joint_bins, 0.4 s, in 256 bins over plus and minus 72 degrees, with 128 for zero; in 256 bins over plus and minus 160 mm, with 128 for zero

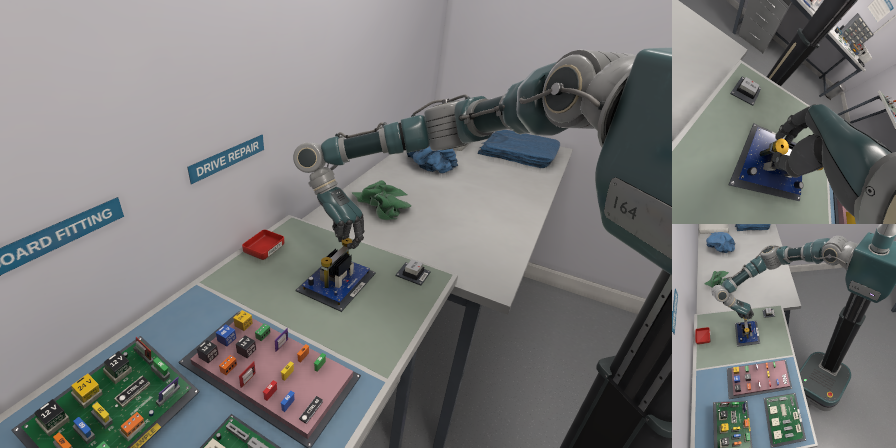R joints 6 65 -12 65 91 -104 -144, 307 -513 103, 0 0 -100, -58 82 0, 18, tips 14 30 124, 24 63 126, 6 64 125, -10 43 56, -22 42 51. Torso joints 889. Base. Camera 542 304 681, -21 -82 -53, -97 24 1

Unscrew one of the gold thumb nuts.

95 129 160 134 151 155 174 63 128 120 130 129 135 129 128 133 129 128 128 128 128 128 128 128 128 128 128
